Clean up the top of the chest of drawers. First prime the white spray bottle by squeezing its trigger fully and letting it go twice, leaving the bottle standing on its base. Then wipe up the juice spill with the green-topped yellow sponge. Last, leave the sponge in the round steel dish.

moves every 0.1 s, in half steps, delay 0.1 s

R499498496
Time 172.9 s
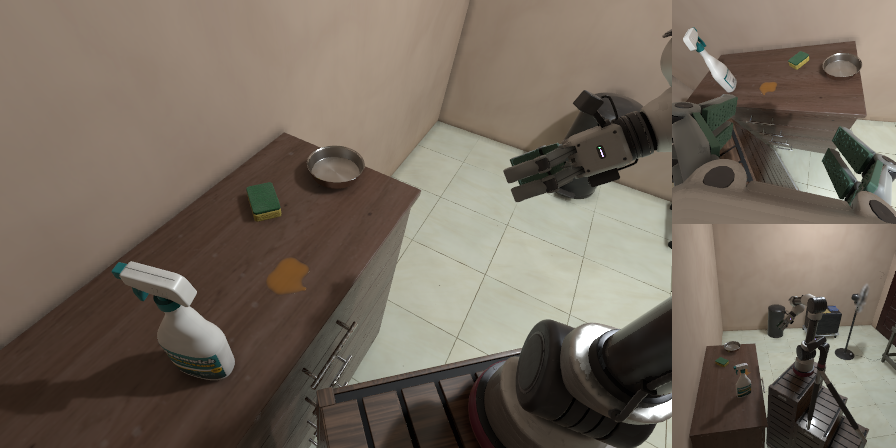C548 R576602363423563512547543577112

R486498493502494500500
R465500490504484499500
R439502483506474501500
R421502479508468500500
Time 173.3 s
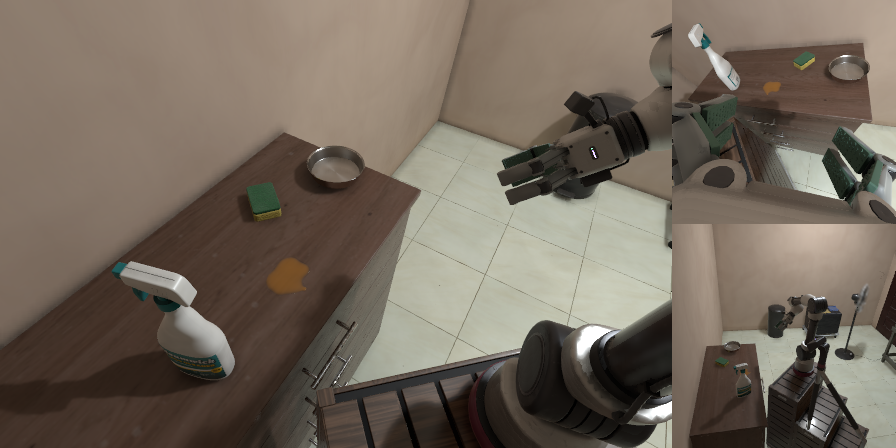C548 R570602362422563506540542582112

R411502478511464502500
R408502476511462502500
R408504476509460502500
R410504476509460504500
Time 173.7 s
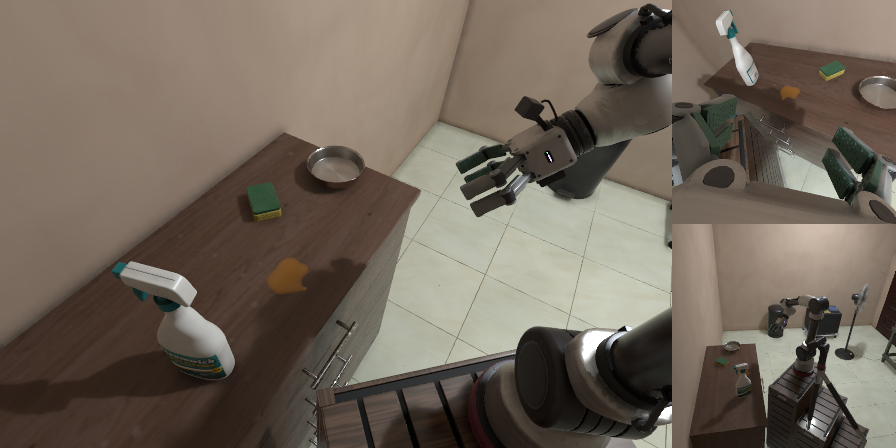C548 R552604358423563490517536592112

R410504476509462504500
R410504476509462504500
R410502476510462506500
R409504478510462506500
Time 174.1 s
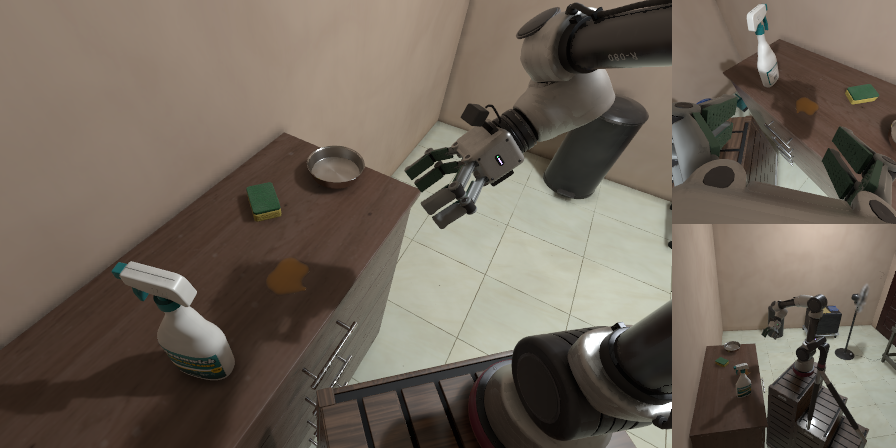C548 R534605353426562473491530595112

R411504478510462506500
R409504478508460506500
R411504478508462506500
R411504478508462508500
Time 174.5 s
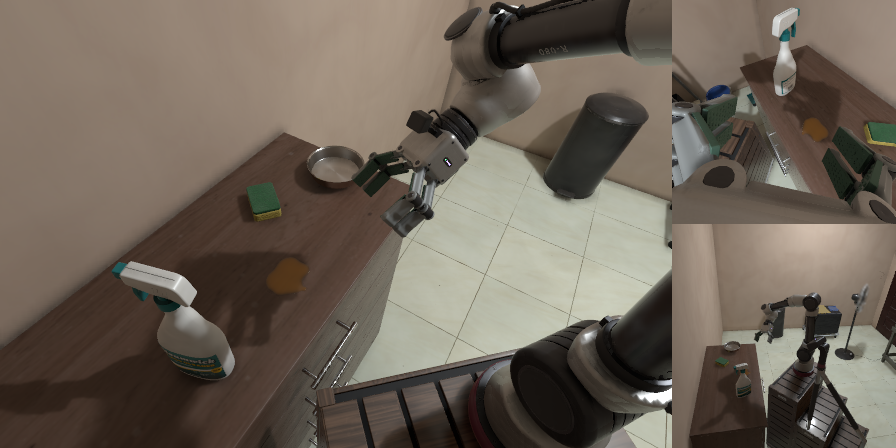C548 R516606349434561457465524590112

R411504478508462508500
R409504478506462509500
R409504478506462509500
R411504478506462509500
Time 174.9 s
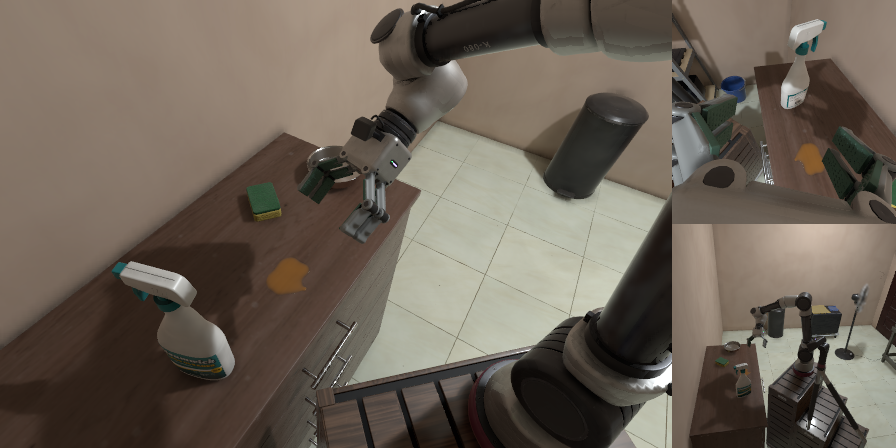C548 R498608345444561444441518579112

R411504478506462509500
R411504478504462509500
R411504478504462509500
R411504479505462511500
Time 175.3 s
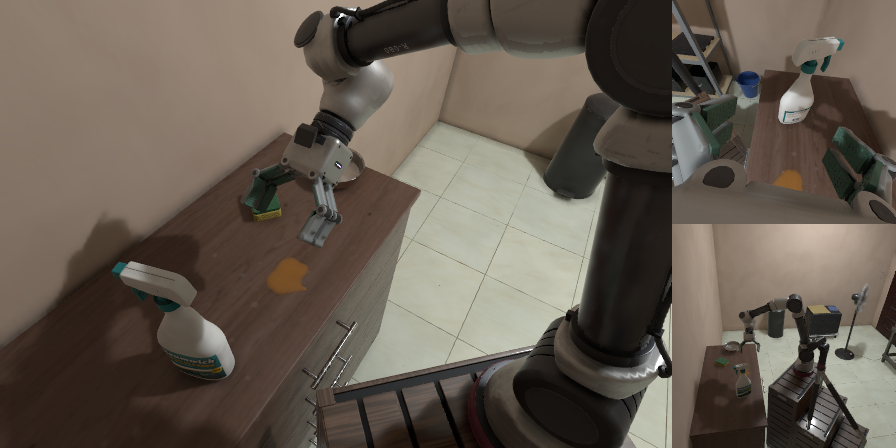C548 R480609340457560433421511560112

R411504479505462511500
R411504479502462510500
R417504480502464510500
R426504480500468510500
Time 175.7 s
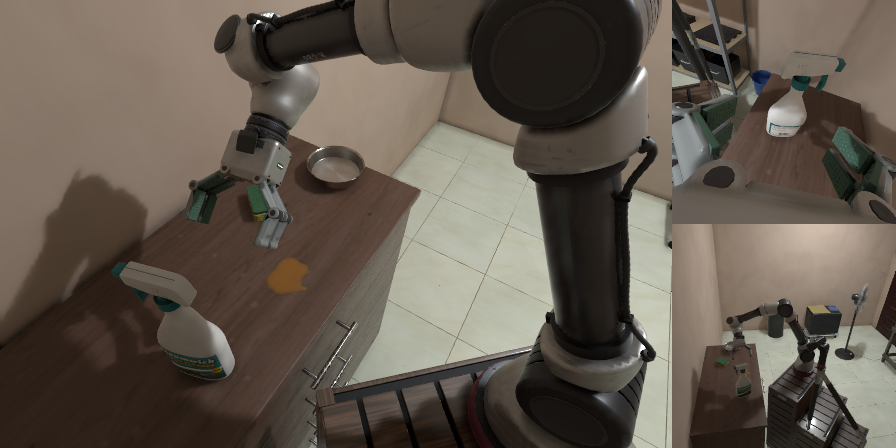C548 R462611337473560425407505537112

R441502483500476508500
R456502488499482506500
R476498493501490504500
hold
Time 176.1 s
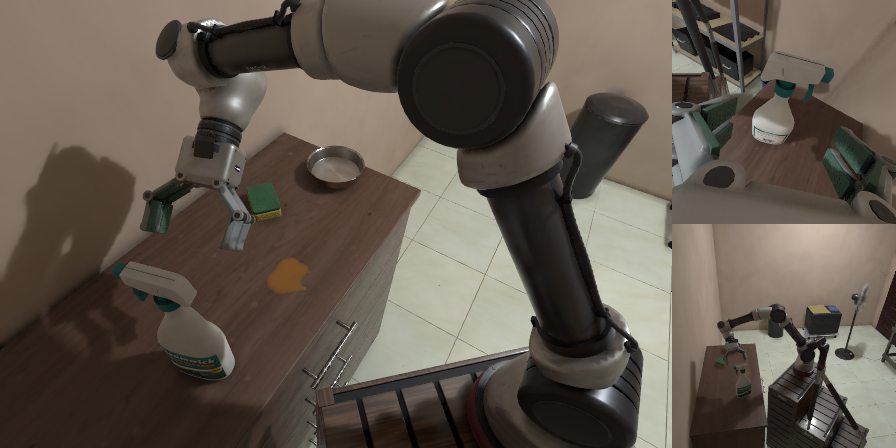C548 R452612334482559422403501523112

hold
hold
hold
hold
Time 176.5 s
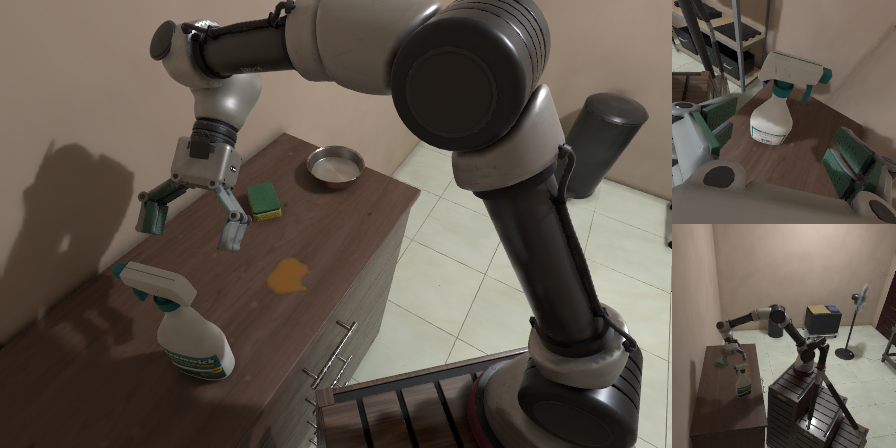C548 R452611334482559422403500523112

hold
R503496497
R503494497
hold
